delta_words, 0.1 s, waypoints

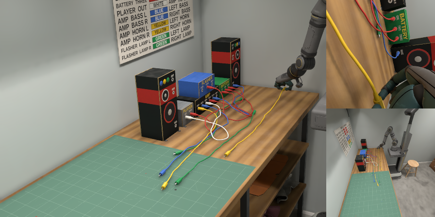R 529 620 1770, 25 86 45, -84 -4 54, 3, tips 14 27 90, 15 49 91, 6 37 54. Base. Camera 664, -3 35 93, 100 7 0

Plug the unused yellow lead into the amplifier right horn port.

R up 5 cw 1 close 3t501504499i501496499m500500500 B500499500
